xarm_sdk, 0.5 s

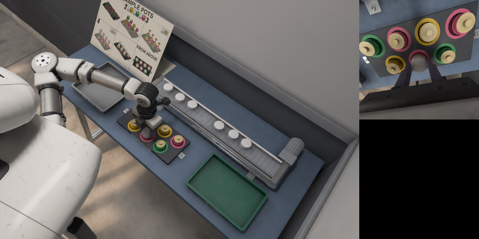R 557 -120 55, 0 1 -100, -29 -96 -1, 40. Base. Camera 39 -418 1004, 54 18 -82, 42 -91 8
arm.set_servo_cartesian([557.1, -119.8, 55.3, -179.7, 0.2, -16.7])
arm.set_gripper_position(307)
base.move(0.0, 0.0, 0.0)

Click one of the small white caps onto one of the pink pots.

arm.set_servo_cartesian([557.0, -119.9, 44.7, -179.7, 0.2, -16.7])
arm.set_gripper_position(230)
